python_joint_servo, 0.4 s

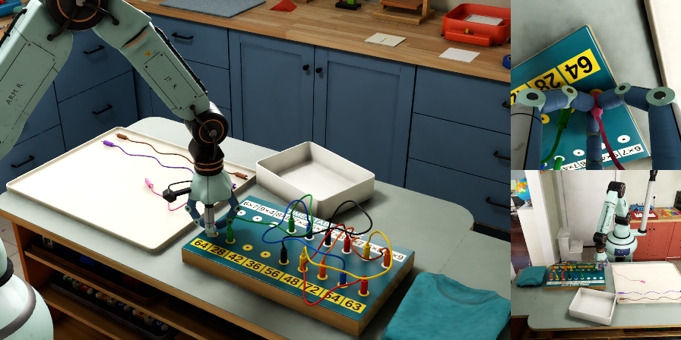R joints 29 27 113 9 32 -68, 374 -217 851, 1 0 -100, 84 54 1, 9, tips 0 -11 128, 12 4 128, -13 4 129. Torso joints 248. Base. Camera -552 -984 1669, 71 50 -49, 57 -82 -2
arm.servo_j([0.499, 0.471, 1.978, 0.151, 0.551, -1.195])
arm.gripper.move(0.009)
arm.move_thumb(0.000, -0.011, 0.128)
arm.move_index(0.012, 0.004, 0.128)
arm.move_middle(-0.013, 0.004, 0.129)
torso.move(0.248)
base.move(0.000, 0.000, 0.000)

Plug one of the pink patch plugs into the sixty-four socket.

arm.servo_j([0.500, 0.468, 1.977, 0.148, 0.560, -1.193])
arm.gripper.move(0.000)
arm.move_thumb(0.000, 0.001, 0.119)
arm.move_index(-0.009, -0.005, 0.112)
arm.move_middle(0.009, -0.005, 0.111)
